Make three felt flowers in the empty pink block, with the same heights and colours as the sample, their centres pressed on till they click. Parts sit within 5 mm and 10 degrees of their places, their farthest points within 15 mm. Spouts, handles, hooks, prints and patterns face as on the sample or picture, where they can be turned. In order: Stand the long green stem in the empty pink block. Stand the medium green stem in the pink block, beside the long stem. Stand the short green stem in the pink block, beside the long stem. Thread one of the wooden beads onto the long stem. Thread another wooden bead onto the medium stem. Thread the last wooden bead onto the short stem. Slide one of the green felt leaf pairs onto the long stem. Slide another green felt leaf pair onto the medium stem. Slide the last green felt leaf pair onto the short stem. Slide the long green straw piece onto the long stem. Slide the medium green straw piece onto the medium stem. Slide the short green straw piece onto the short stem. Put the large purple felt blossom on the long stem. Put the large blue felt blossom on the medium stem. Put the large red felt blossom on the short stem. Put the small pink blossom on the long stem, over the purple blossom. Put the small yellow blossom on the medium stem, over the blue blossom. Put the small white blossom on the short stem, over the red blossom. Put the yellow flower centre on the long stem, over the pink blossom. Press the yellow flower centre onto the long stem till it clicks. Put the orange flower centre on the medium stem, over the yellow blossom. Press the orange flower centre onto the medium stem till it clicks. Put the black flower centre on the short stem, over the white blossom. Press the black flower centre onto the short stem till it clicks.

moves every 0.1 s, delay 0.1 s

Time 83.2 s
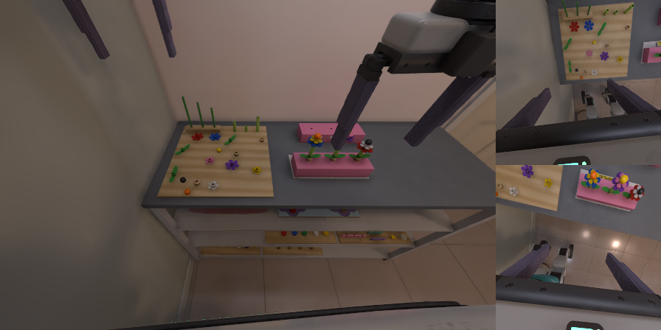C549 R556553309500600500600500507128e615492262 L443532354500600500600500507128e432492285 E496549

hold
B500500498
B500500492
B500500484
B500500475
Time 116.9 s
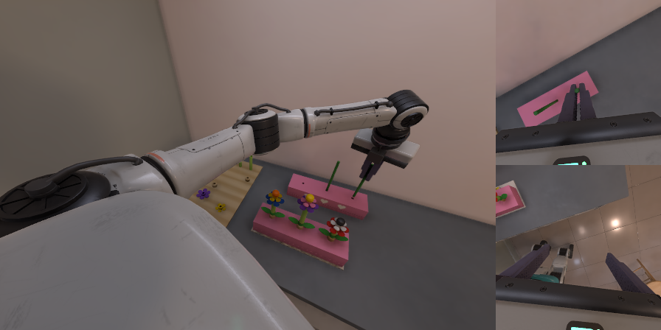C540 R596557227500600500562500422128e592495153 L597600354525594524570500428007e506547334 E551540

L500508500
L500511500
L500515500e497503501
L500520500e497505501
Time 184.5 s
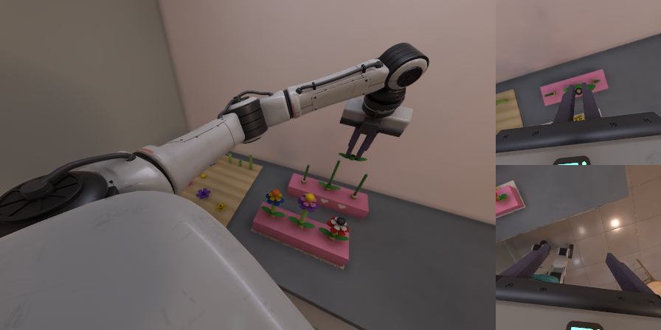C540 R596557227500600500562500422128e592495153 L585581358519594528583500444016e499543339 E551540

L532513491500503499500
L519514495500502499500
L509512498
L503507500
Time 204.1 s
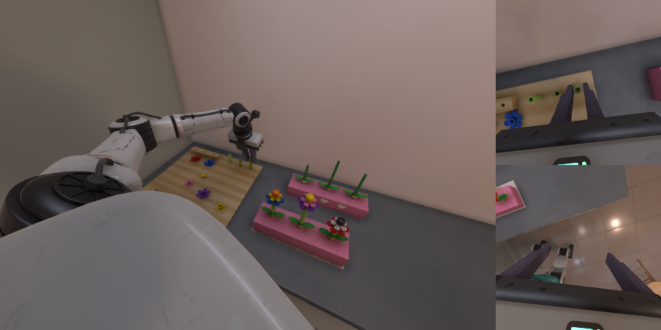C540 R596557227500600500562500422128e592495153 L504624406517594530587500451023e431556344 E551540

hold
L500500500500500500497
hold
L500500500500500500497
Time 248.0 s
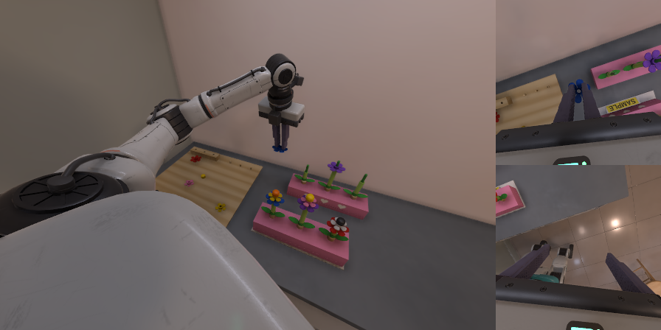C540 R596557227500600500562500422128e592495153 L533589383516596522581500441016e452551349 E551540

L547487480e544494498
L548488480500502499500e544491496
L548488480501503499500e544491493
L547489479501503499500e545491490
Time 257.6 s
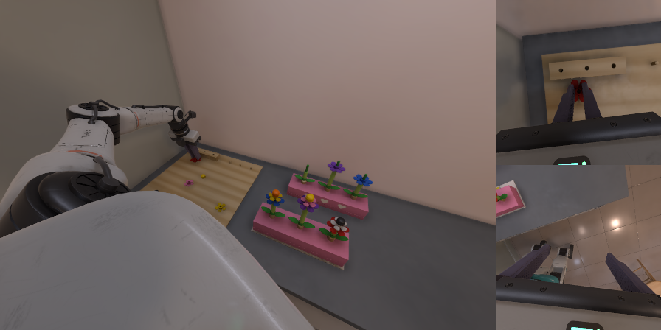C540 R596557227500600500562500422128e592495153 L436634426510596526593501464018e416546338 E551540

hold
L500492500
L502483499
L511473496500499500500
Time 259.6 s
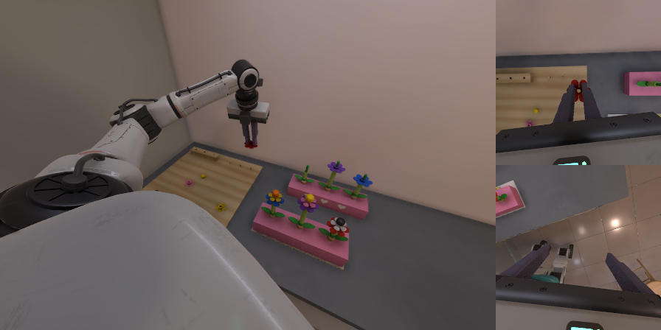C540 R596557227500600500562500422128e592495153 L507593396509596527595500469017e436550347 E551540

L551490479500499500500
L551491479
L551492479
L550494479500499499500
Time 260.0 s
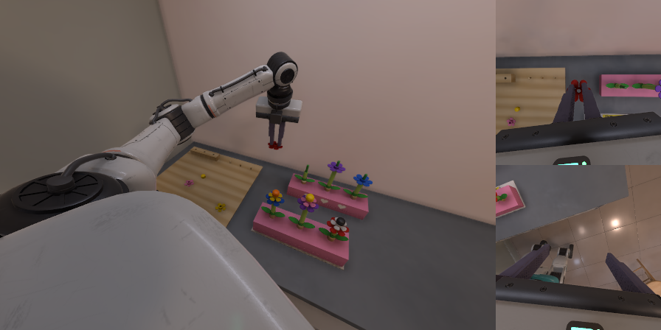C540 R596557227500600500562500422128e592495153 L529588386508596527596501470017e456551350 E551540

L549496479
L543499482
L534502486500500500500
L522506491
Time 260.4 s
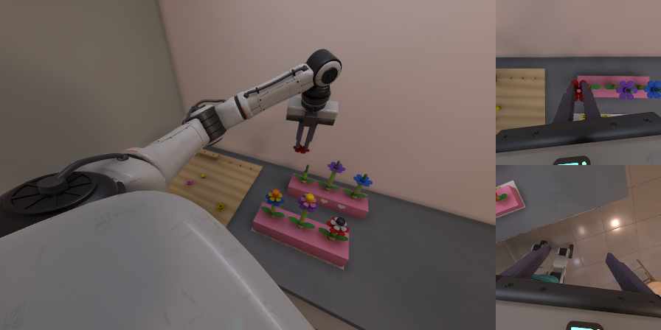C540 R596557227500600500562500422128e592495153 L550587378508596527596500471017e476551348 E551540

L512508495
L504506499
L501502500
hold
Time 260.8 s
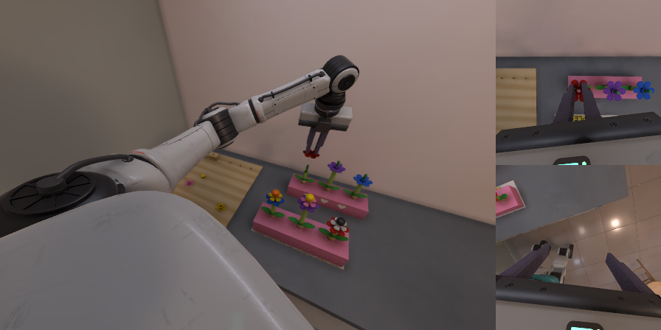C540 R596557227500600500562500422128e592495153 L556589375508596527596500472017e482551346 E551540

hold
L500506499
L500514499e496503501
L499520499
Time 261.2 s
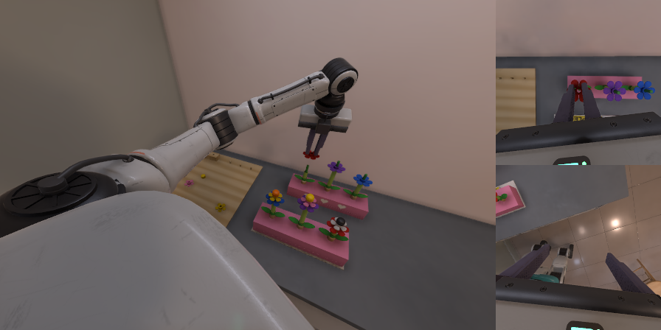C540 R596557227500600500562500422128e592495153 L556591375508596527596500471017e482552346 E551540

L499521500
L500519500
L500513500
L500510499
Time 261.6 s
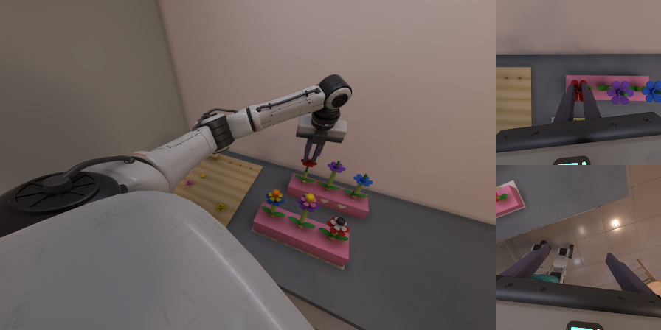C540 R596557227500600500562500422128e592495153 L556599375508596527596500471017e480555346 E551540

L500509500
L500513500
L500517500
L501515500
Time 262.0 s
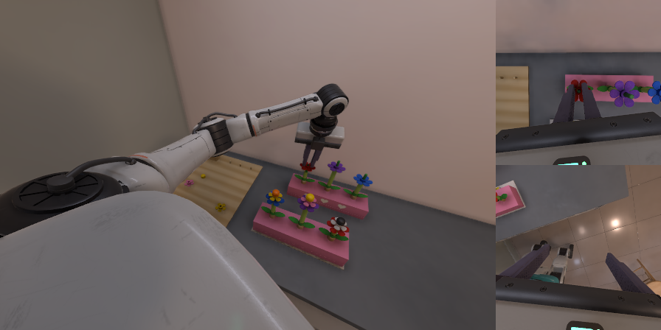C540 R596557227500600500562500422128e592495153 L556604375508596527596500471017e479557346 E551540

L501510500
L500505499
hold
L500500500
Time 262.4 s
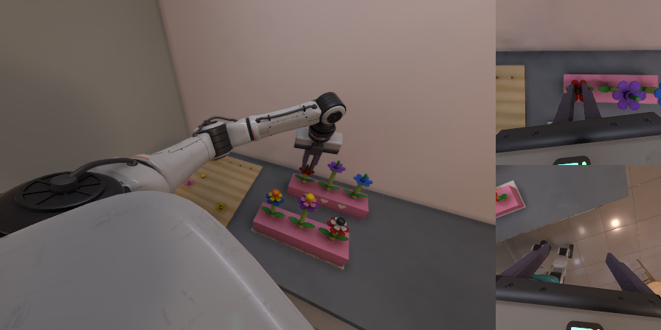C540 R596557227500600500562500422128e592495153 L556608374508596527596500471017e478559345 E551540

hold
L500500500500500500508
hold
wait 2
L500499500
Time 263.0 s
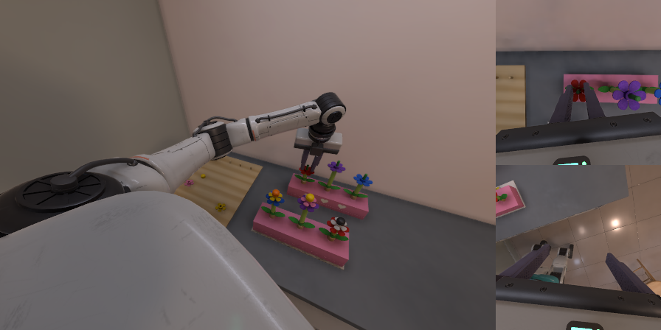C540 R596557227500600500562500422128e592495153 L556608374508596527596500471025e478559345 E551540

L499494498
L498487495
L497481493
L494478492
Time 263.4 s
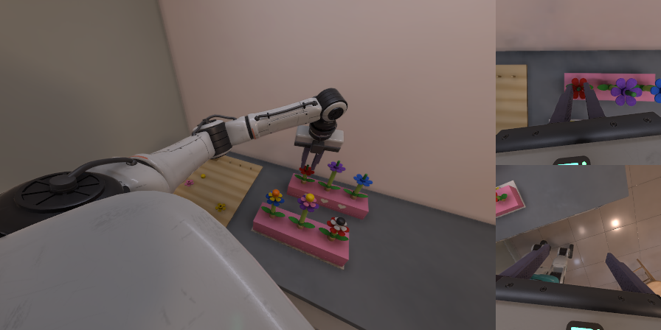C540 R596557227500600500562500422128e592495153 L556604373508596527596500471025e478559346 E551540

L482482495500499501500
L469488499
L457494503500499500500
L449499505499499500500e449498505
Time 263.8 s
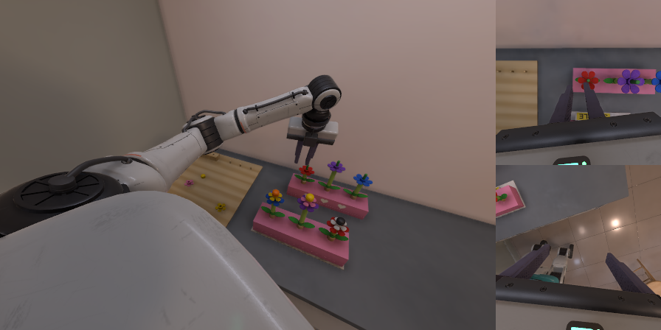C540 R596557227500600500562500422128e592495153 L546597372507596527596500472025e472557347 E551540

L446502506499498500500e447496502
L447504506e446495498
L447506506500498501500e446491495
L447507506
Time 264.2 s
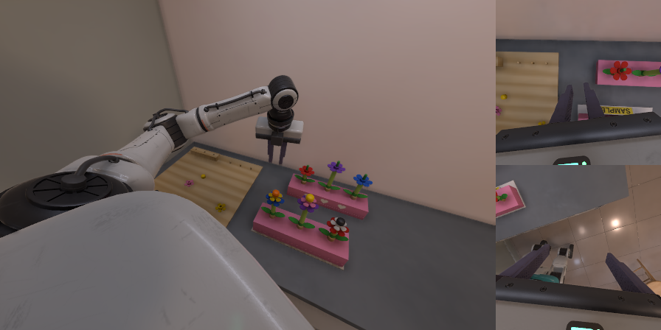C540 R596557227500600500562500422128e592495153 L523599374507596527597500474025e449556348 E551540

L447508506499498501500
L447509506499498500500
L447510506499498500500
L447510506500498500500
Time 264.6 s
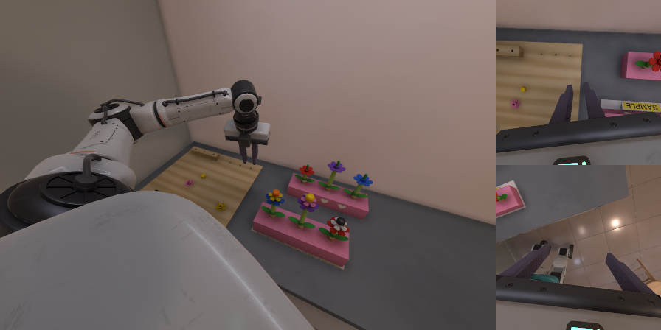C540 R596557227500600500562500422128e592495153 L500602377506596527597500477025e425548343 E551540

L447511506500498500500
L448512506499498500500
L448513506499498501500
L448514506500498501500
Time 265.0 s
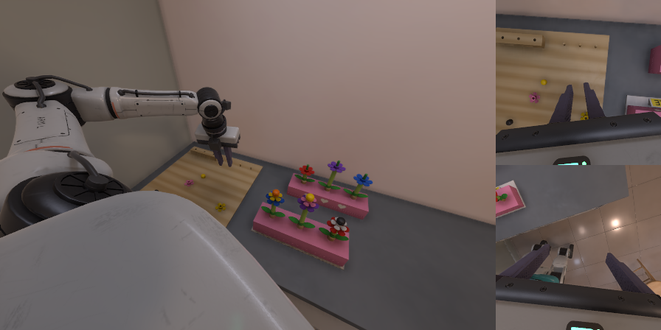C540 R596557227500600500562500422128e592495153 L477607380506596527598500480025e407532331 E551540

L448516505500498500500
L449516505500498500500
L450518505
L453519505500499500500e491491484
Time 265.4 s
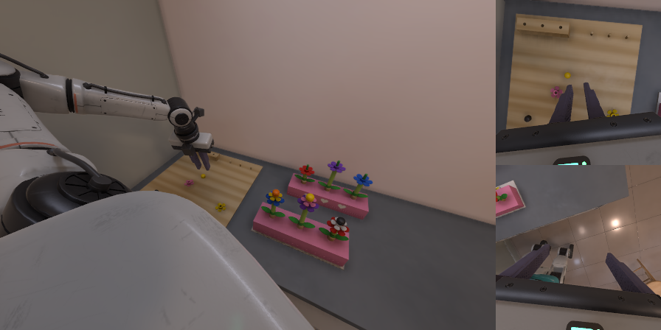C540 R596557227500600500562500422128e592495153 L454614382505596527598500483025e399520319 E551540

L461519504500499500500
L471518503
L482516502500499501500
L491512501
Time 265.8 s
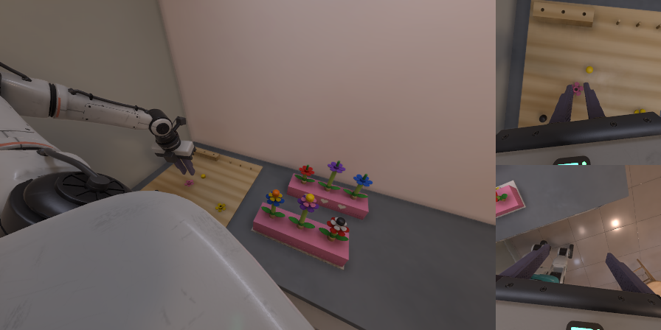C540 R596557227500600500562500422128e592495153 L439622383505596527599500484025e397518314 E551540

L497507500
hold
L500500500
hold
L500501500
L500506500
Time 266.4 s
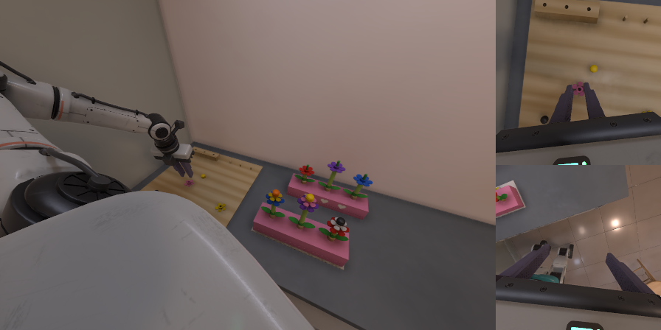C540 R596557227500600500562500422128e592495153 L437625384504596527599500484025e397518315 E551540

L500513501
L500517501500500499500
L501517500
L500513500
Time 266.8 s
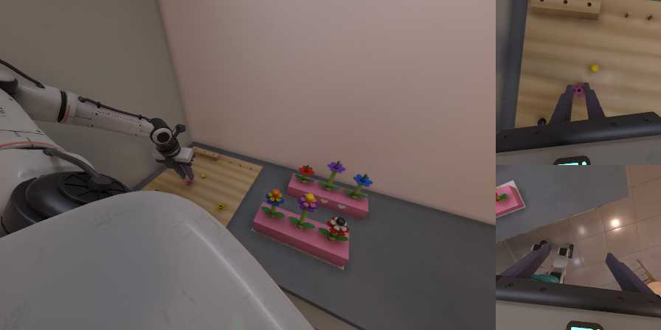C540 R596557227500600500562500422128e592495153 L438630384505596527599500484025e398520317 E551540

L500509500
hold
hold
hold
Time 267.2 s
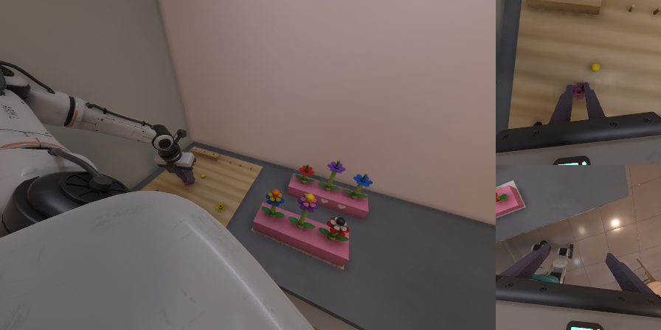C540 R596557227500600500562500422128e592495153 L438634384505596527599499484025e399521319 E551540

L500500500500500500494
hold
hold
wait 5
L500500500500500500494
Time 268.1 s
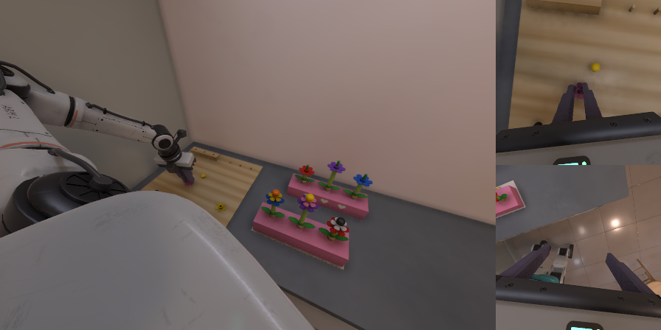C540 R596557227500600500562500422128e592495153 L438634384505596527599499484019e399521319 E551540

hold
L500500500500500500494
hold
hold
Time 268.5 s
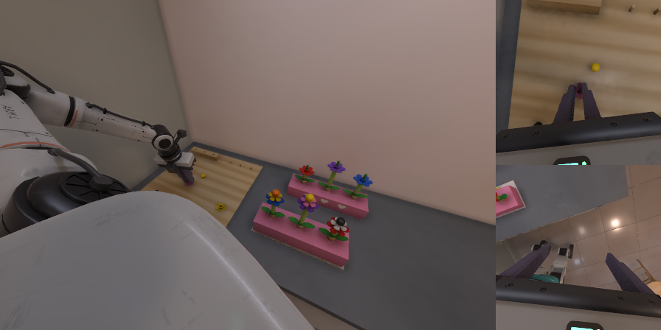C540 R596557227500600500562500422128e592495153 L438634384505596527599499484016e399521319 E551540

hold
L500494500
L502486500
L513479498
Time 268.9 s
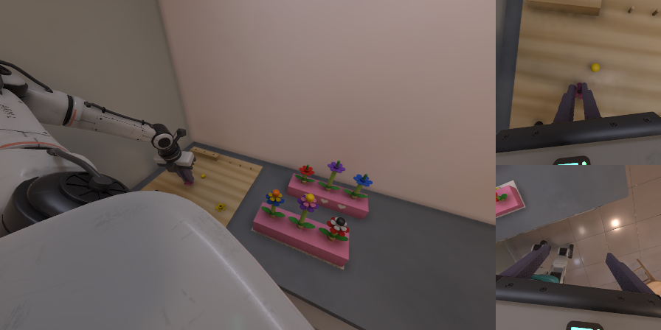C540 R596557227500600500562500422128e592495152 L438632384505596527599500484016e399521319 E551540

L526475496500501500500
L536473496500502501500
L544473495499502500500
L549475494499503500500
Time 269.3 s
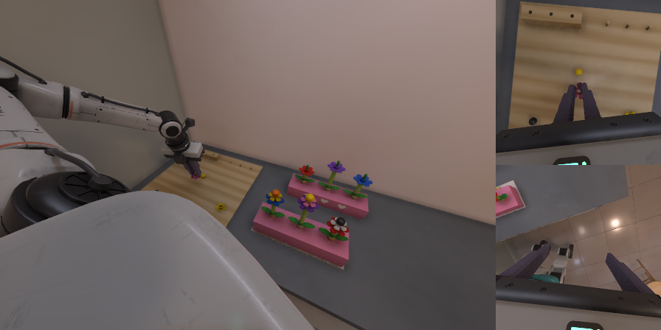C540 R596557227500600500562500422128e592495153 L450621382505596527598500482016e398520318 E551540

L550477493500503500500
L550479493500503500500
L551479494500504499500
L551480494500504499500
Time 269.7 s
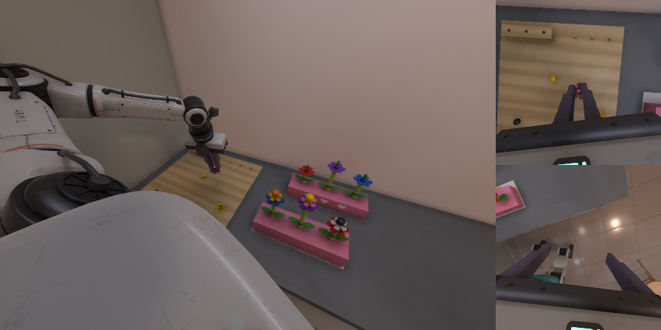C540 R596557227500600500562500422128e592495153 L472611379506596527598500478016e403526325 E551540

L551481493500503500500
L551482493500504500500
L552482494500504500500
L552482494500504500500e546530525
